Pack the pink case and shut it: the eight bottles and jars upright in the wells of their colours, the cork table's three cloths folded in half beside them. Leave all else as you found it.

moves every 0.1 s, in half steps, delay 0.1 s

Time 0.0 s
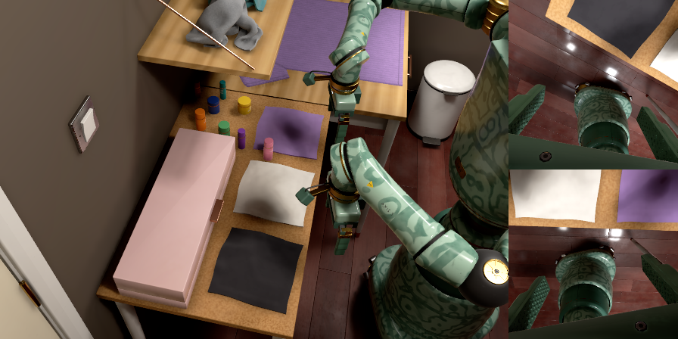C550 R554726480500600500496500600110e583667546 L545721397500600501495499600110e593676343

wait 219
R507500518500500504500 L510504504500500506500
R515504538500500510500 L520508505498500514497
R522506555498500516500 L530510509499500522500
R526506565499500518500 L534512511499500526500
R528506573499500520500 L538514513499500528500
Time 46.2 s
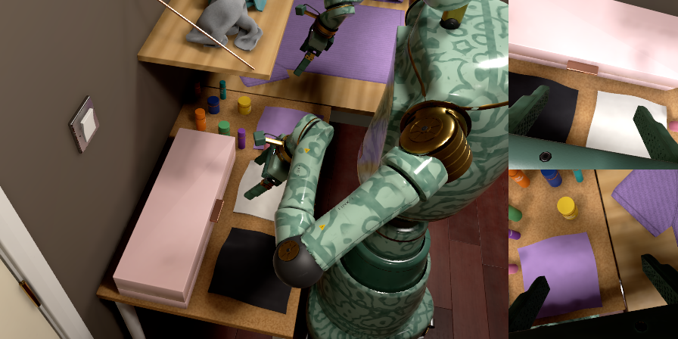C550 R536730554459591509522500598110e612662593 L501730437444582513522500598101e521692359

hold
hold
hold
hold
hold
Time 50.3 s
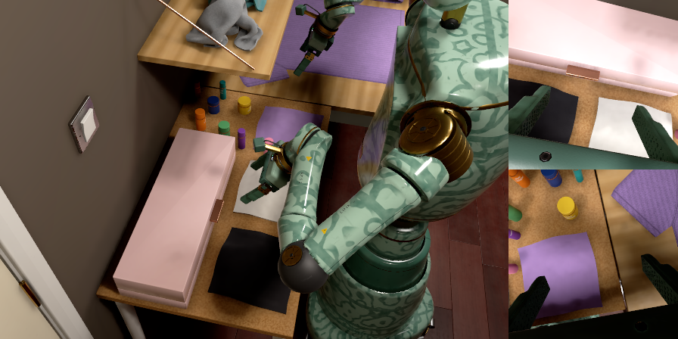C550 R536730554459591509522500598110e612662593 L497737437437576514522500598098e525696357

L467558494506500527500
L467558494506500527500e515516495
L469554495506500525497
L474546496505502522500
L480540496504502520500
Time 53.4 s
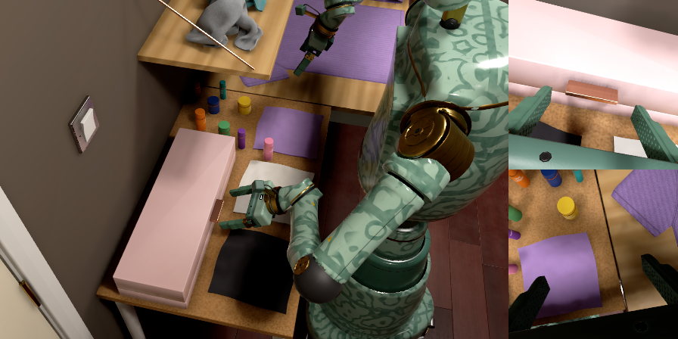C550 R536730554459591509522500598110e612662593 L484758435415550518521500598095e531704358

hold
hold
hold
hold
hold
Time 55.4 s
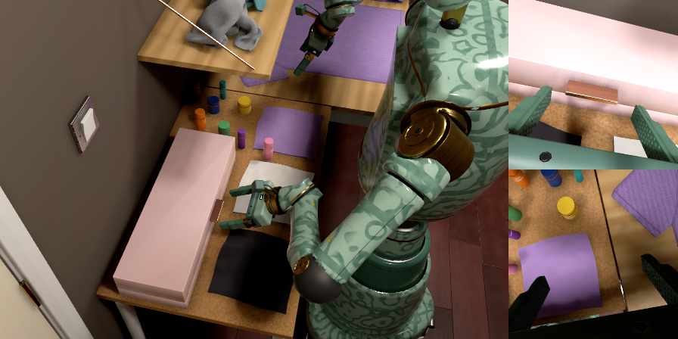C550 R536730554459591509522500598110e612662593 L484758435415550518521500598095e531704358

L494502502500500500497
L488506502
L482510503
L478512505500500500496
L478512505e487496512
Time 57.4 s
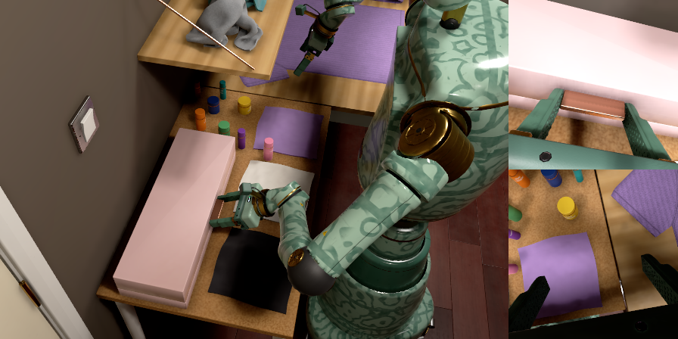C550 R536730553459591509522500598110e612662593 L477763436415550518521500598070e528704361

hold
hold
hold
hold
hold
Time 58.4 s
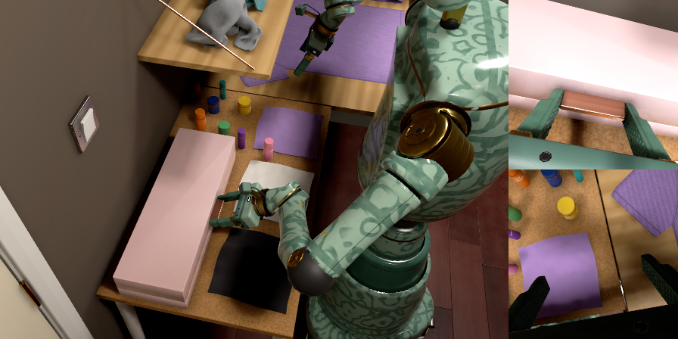C550 R536730553459591509522500598110e612662593 L477762436416551518521500598070e528703361

L496484501502500499500
L496484501502500499500
L496484501
L496486501500500500500
L496486501
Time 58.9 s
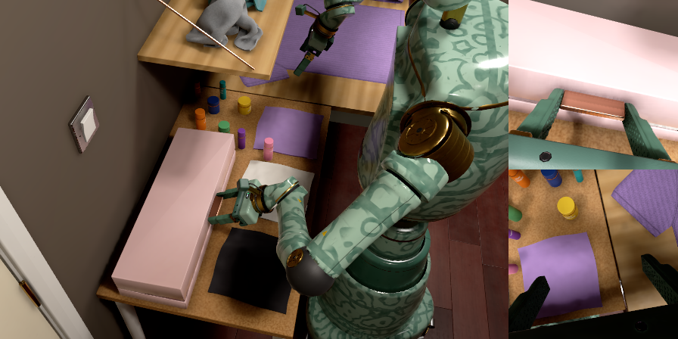C550 R536730553459591509522500598110e612662593 L476759436417552518521500598070e527702360

L496486501500500500500
L496486501
L496486501500500500500
L496486501500500500500
L496486501
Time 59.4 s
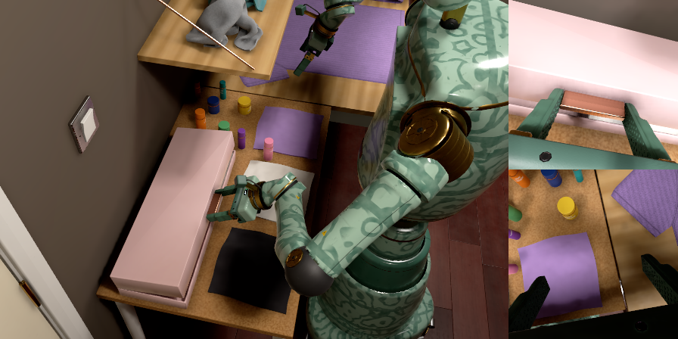C550 R536730554459591509522500598110e612662593 L475757437418554518521499598070e526700359

L496488501497500499500
L496488501e490490503
L496488501
L494486502498500501500
L494486502
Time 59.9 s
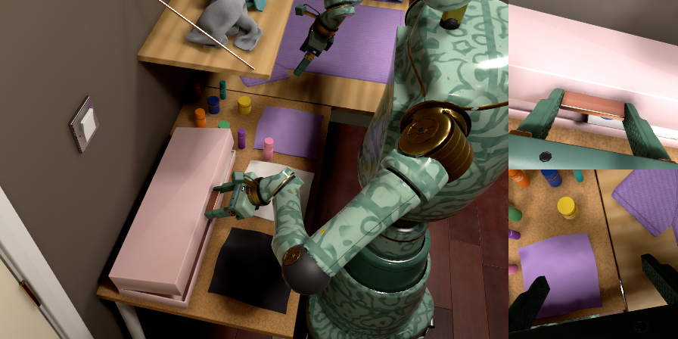C550 R536730553459591509522500598110e612662593 L474754437418555518521500598070e525698359

L494488502500500500500
L496490501
L494488502499500498500
L494488502
L494488502
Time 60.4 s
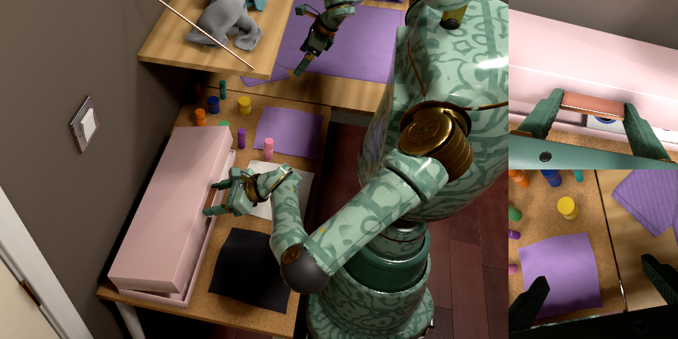C550 R536730553459591509522500598110e612662593 L473751437420557518521499598070e524697359

L496490501
L496494501
hold
hold
hold
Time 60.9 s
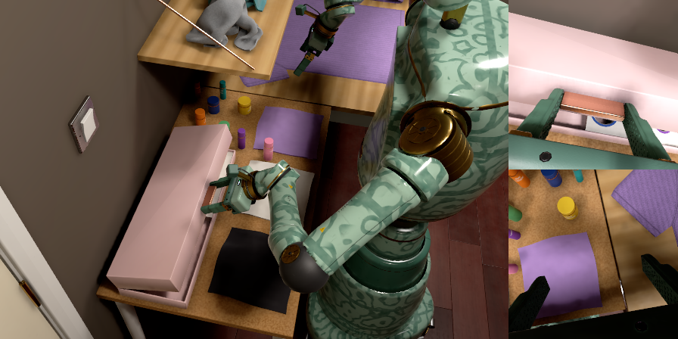C550 R536730553459591509522500598110e612662593 L472749437420557518521499598070e523696359

hold
hold
hold
hold
hold
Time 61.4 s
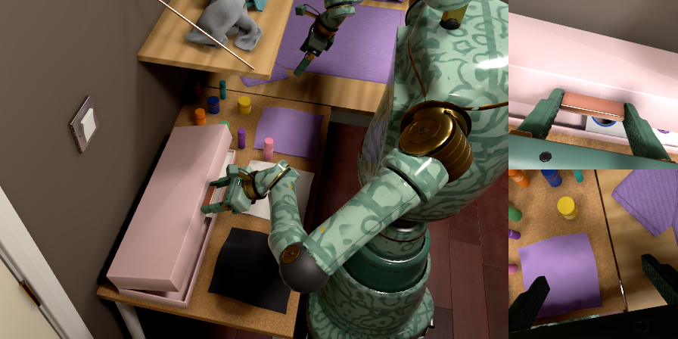C550 R536730553459591509522500598110e612662593 L472749437420557518521499598070e523696359

hold
hold
hold
hold
hold
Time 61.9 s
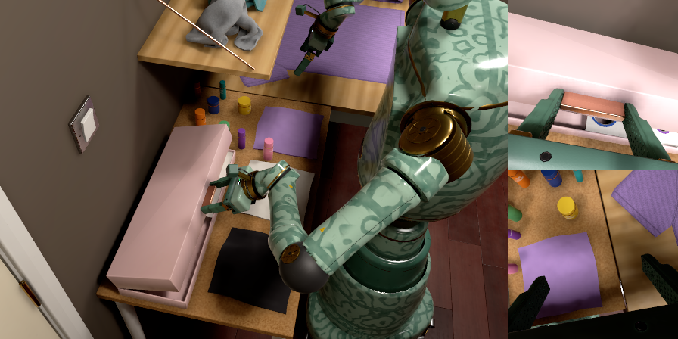C550 R536730553459591509522500598110e612662593 L472749437420557518521499598070e523696359

hold
hold
hold
hold
hold
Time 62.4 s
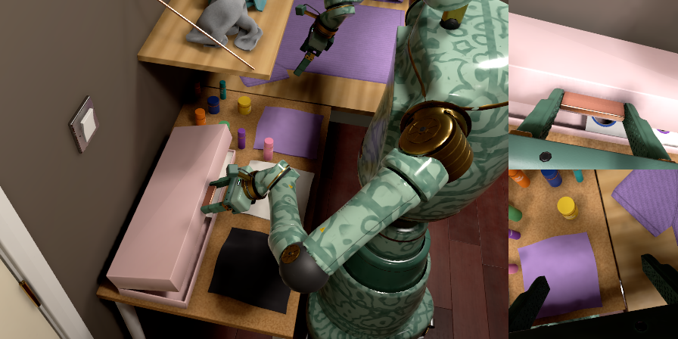C550 R536730553459591509522500598110e612662593 L472749437420557518521499598070e523696359

hold
hold
hold
hold
hold
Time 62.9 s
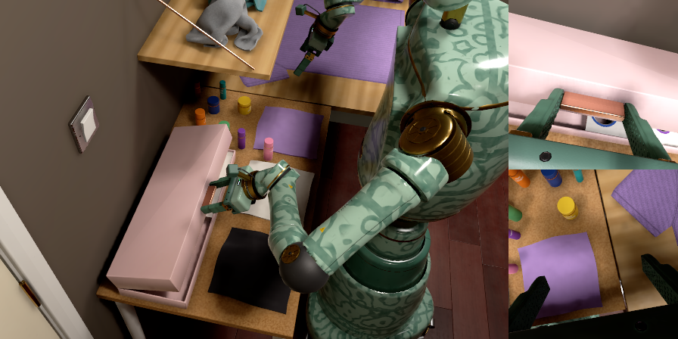C550 R536730553459591509522500598110e612662593 L472749437420557518521499598070e523696359

hold
hold
hold
hold
hold
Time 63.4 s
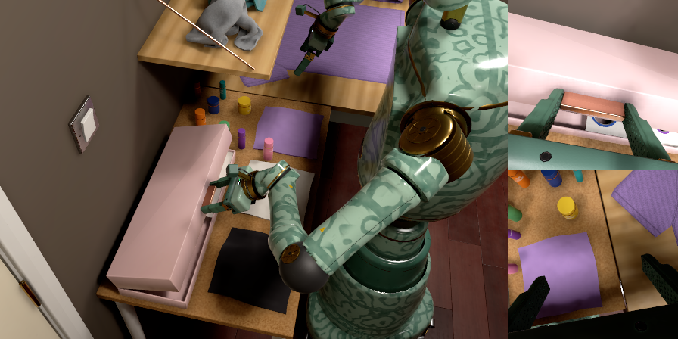C550 R536730553459591509522500598110e612662593 L472749437420557518521499598070e523696359

hold
hold
hold
hold
hold
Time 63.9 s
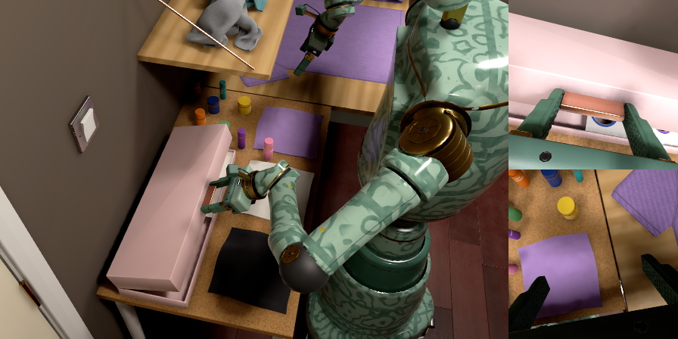C550 R536730553459591509522500598110e612662593 L472749437420557518521499598070e523696359

hold
hold
hold
hold
hold
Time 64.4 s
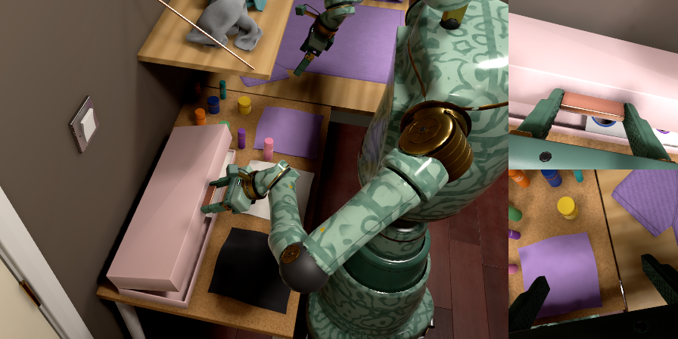C550 R536730553459591509522500598110e612662593 L472749437420557518521499598070e523696359

hold
hold
hold
hold
hold
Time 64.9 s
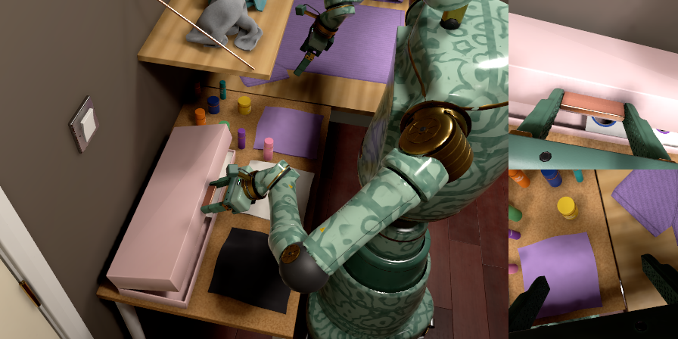C550 R536730553459591509522500598110e612662593 L472749437420557518521499598070e523696359

L494490500497498499500
L488480502497498497500
L482472502497498497500
L478468503499498496500
L472464505498498494500e481474506
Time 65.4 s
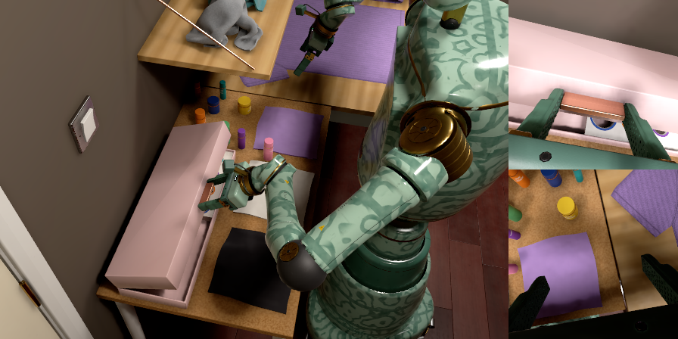C550 R536730554459591509522500598110e612662593 L470746438421559517521500598070e522694359

L470464505498498494500e478472511
L468466506500498494500
L466466504500496492500
L462468506498496492500
L462470506498496494500
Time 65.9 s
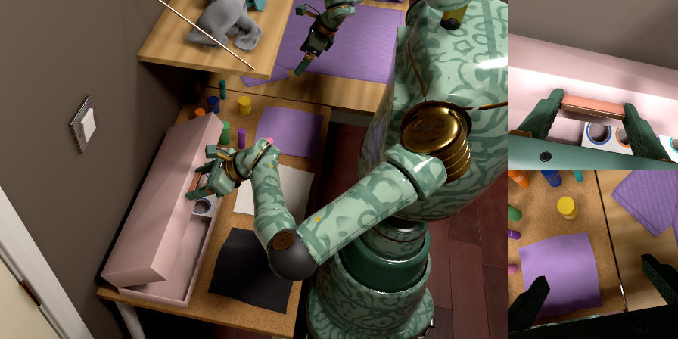C550 R536730554459591509522500598110e612662593 L462736440426566516522501598070e516686361

L462472506498496494500
L460474506500496494500
L460478506498498492500
L460480506496500493500
L458482505496500495500e482478522
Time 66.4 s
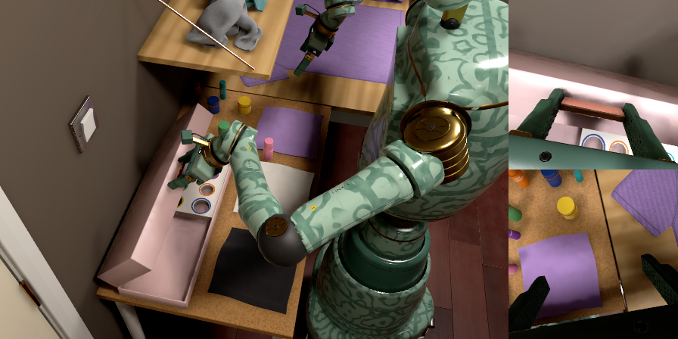C550 R536730554459591509522500598110e612662593 L453730442430570515521500598070e513682365

L458484505496500495500
L458488505496500495500
L458490505498498494500
L463492503496498495500
L467496502497496497500
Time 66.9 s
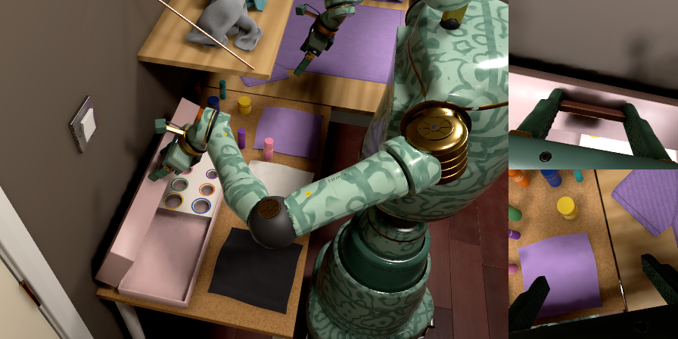C550 R536730554459591509522500598110e612663593 L442726444436575515522499598070e509677371

L473498500497496499500
L479500500497496499500
L487500498
hold
hold
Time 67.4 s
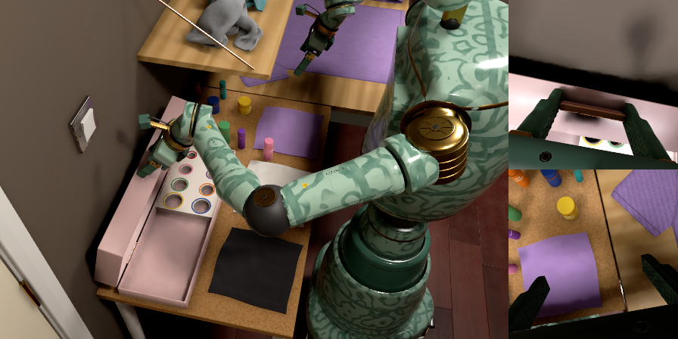C550 R536730554459591509522500598110e612663593 L436725445439578515522499598070e507676376

hold
hold
hold
hold
hold
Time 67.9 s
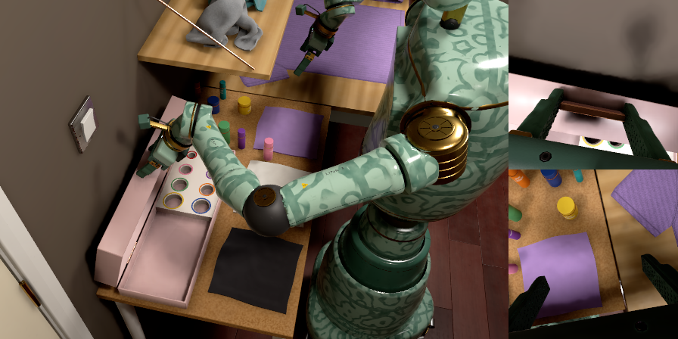C550 R536730554459591509522500598110e612663593 L436725445438577515522499598070e507676376

hold
hold
hold
hold
hold
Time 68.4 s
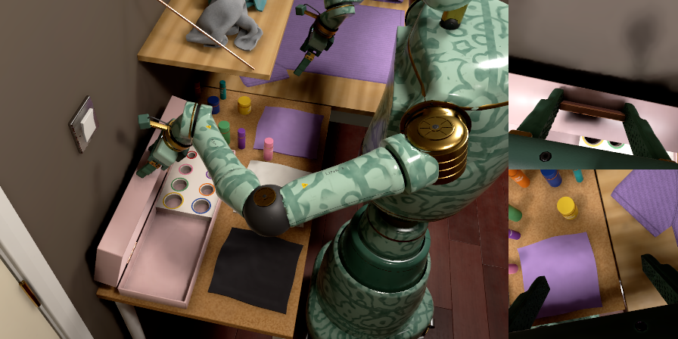C550 R536730554459591509522500598110e612663593 L436725445438577514522499598070e507676376

hold
hold
hold
hold
hold
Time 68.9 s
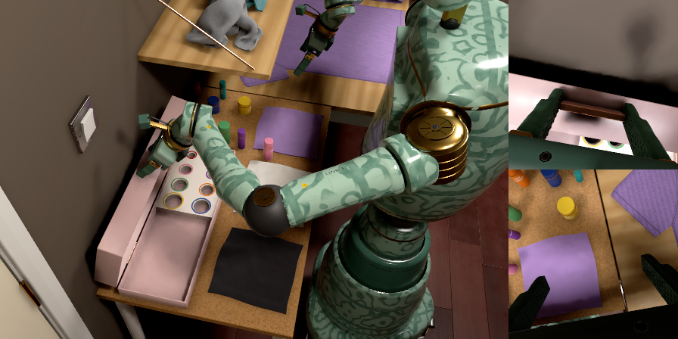C550 R536730554459591509522500598110e612663593 L436725445438577514522499598070e507676376

hold
hold
hold
hold
hold
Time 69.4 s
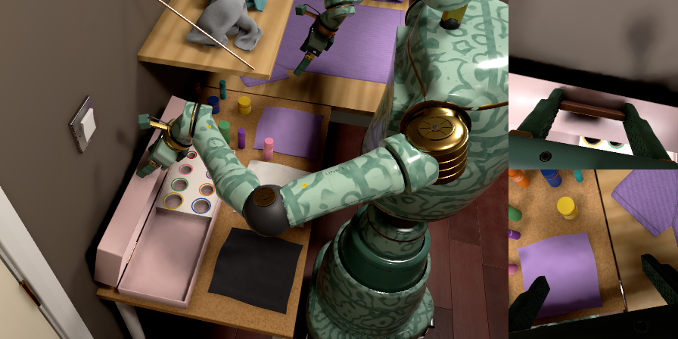C550 R536730554459591509522500598110e612663593 L436725445438577514522499598070e507676376

hold
hold
hold
hold
hold
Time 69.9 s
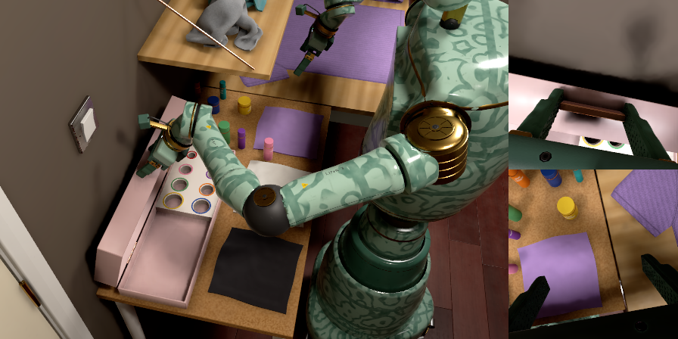C550 R536730554459591509522500598110e612663593 L436725445438577514522499598070e507676376

hold
hold
hold
hold
hold
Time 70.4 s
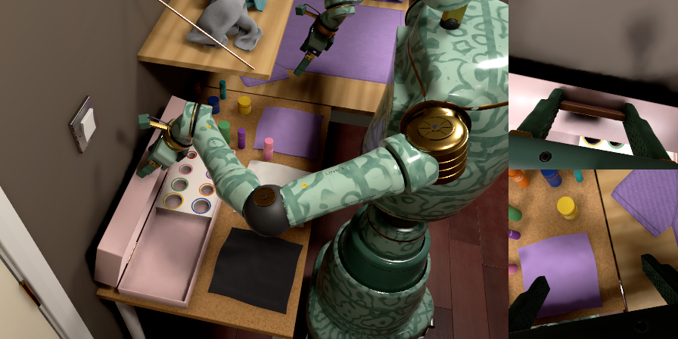C550 R536730554459591509522500598110e612663593 L436725445438577514522499598070e507676376

hold
hold
hold
hold
hold
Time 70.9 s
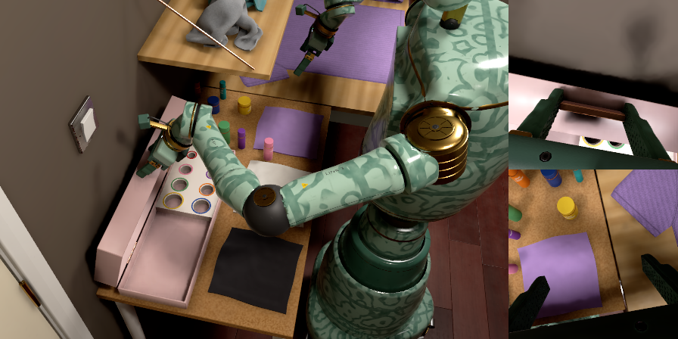C550 R536730554459591509522500598110e612663593 L436725445438577514522499598070e507676376

hold
hold
hold
hold
hold
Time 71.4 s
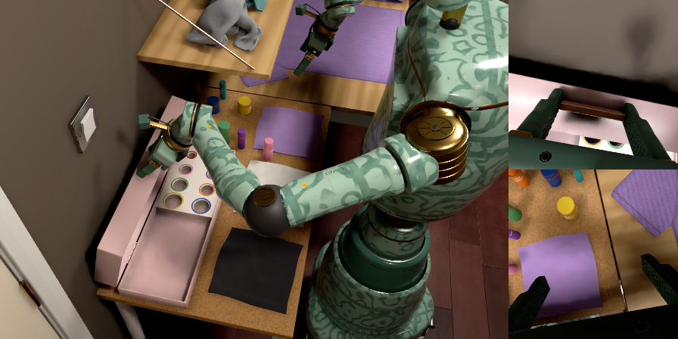C550 R536730554459591509522500598110e612663593 L436725445438577514522499598070e507676376

hold
hold
hold
hold
hold
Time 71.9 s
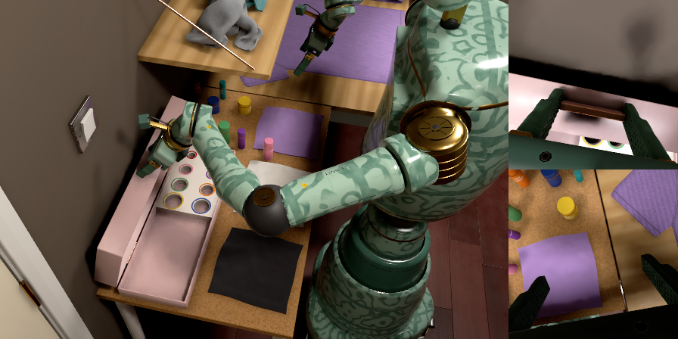C550 R536730554459591509522500598110e612663593 L436725445438577514522499598070e507676376

L496502495
L492504496496496501500
L490504495
L487506493
L486506494496496501500
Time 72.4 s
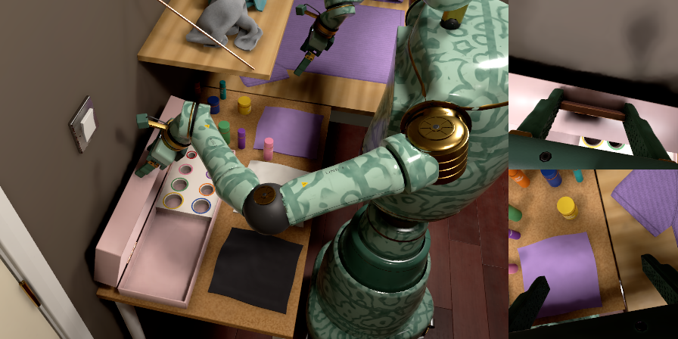C550 R536730554459591509522500598110e612662593 L435725446438578514522499598070e507676376

L502500499500500500500
L508500498
hold
hold
hold
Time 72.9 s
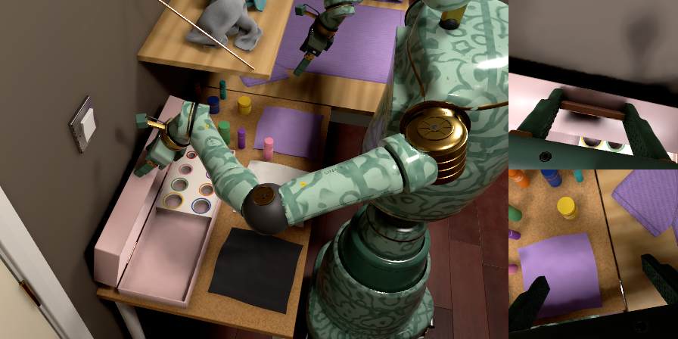C550 R536731554459591509522500598110e612663593 L435725446438577514521499598070e507676376

hold
hold
hold
hold
hold
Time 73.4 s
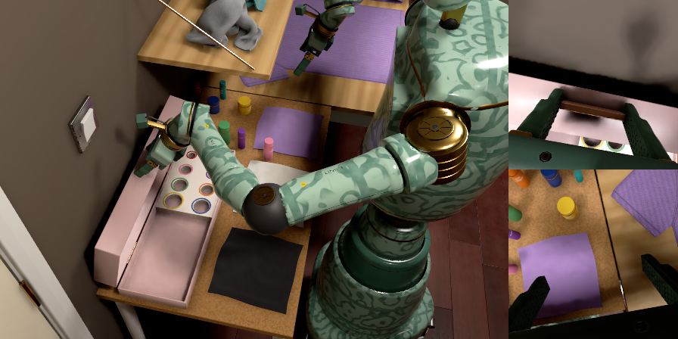C550 R536731554459591509522500598110e612663593 L435725446438577514521499598070e507676376

hold
hold
hold
hold
hold
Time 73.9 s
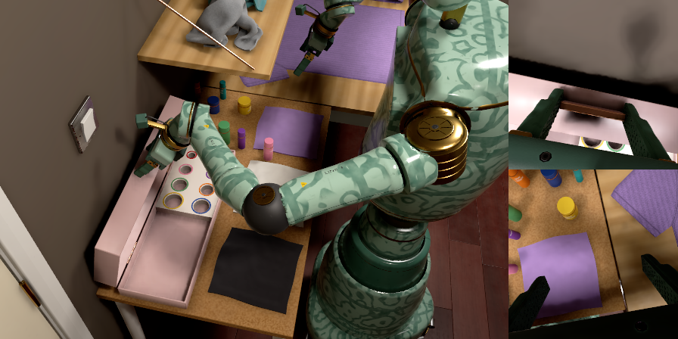C550 R536731554459591509522500598110e612663593 L435725446438577514521499598070e507676376

hold
hold
hold
hold
hold
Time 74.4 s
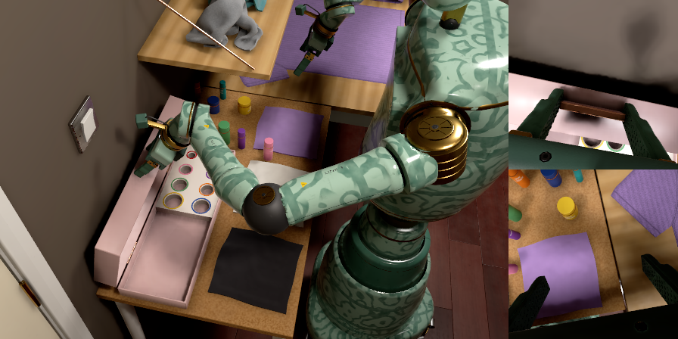C550 R536731554459591509522500598110e612663593 L435725446438577514521499598070e507676376

hold
hold
hold
hold
hold
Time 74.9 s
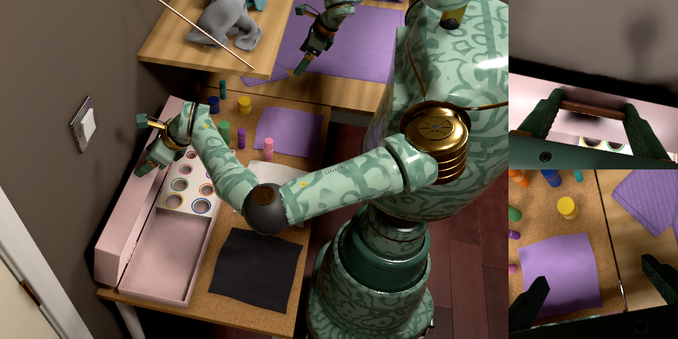C550 R536731554459591509522500598110e612663593 L435725446438577514521499598070e507676376

hold
hold
hold
hold
hold
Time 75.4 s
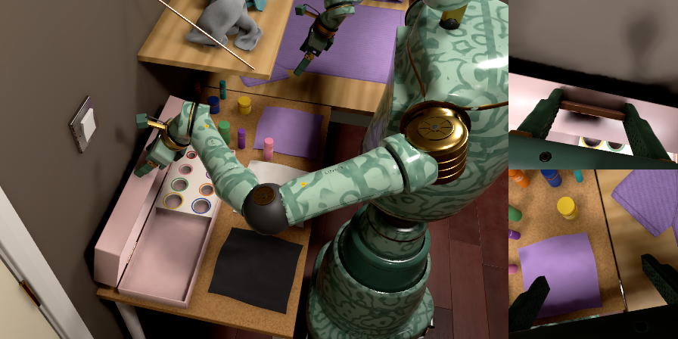C550 R536731554459591509522500598110e612663593 L435725446438577514521499598070e507676376

hold
hold
hold
hold
hold
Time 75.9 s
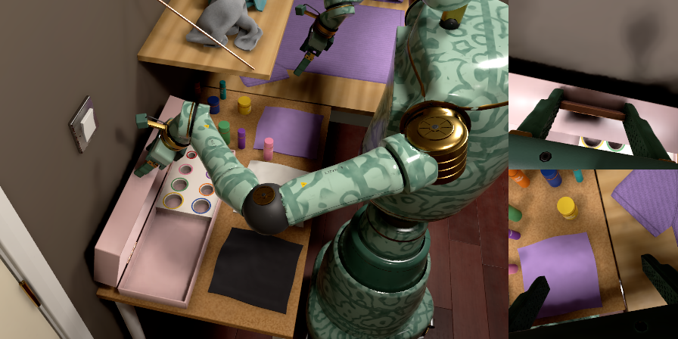C550 R536731554459591509522500598110e612663593 L435725446438577514521499598070e507676376

hold
hold
hold
hold
hold
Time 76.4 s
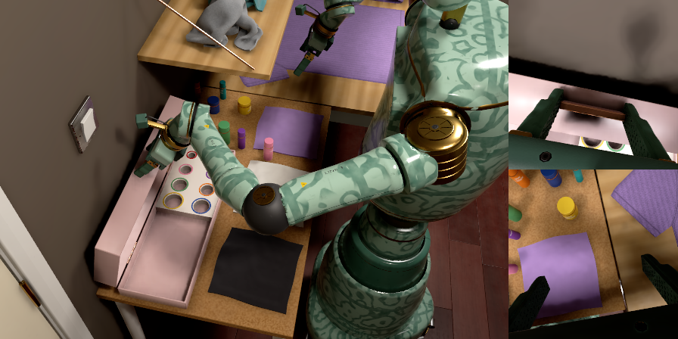C550 R536731554459591509522500598110e612663593 L435725446438577514521499598070e507676376

hold
hold
hold
hold
hold
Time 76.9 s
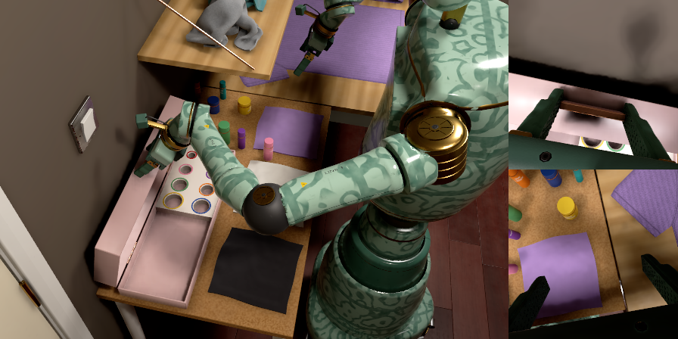C550 R536731554459591509522500598110e612663593 L435725446438577514521499598070e507676376

hold
hold
hold
hold
hold
